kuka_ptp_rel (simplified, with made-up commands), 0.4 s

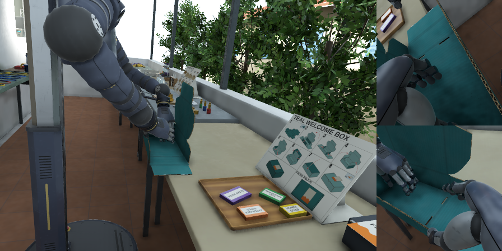R joints -44 73 -18 128 -13 1 103, 250 -187 923, -11 69 -71, 98 18 1, 75, tips 16 32 124, 23 119 118, 4 125 121, -14 122 116, -32 112 96. L joints 33 36 -73 104 -116 51 142, 348 29 840, 0 0 -100, 6 100 0, 73, tips 15 -2 125, 21 -90 125, 4 -91 126, -12 -91 122, -27 -93 108. Torso joints 826. Base. Camera 35 -1048 1234, 37 89 -28, 93 -35 11

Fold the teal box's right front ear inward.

R: PTP_REL {A1 -6.16, A2 -15.08, A3 8.56, A4 -14.32, A5 -0.63, A6 19.21, A7 6.35}
R: GRIP(74.2)
L: PTP_REL {A1 -1.44, A2 -1.72, A3 -0.82, A4 -5.41, A5 0.91, A6 -2.95, A7 -4.11}
L: GRIP(72.7)
SET_torso({t1 0.9})
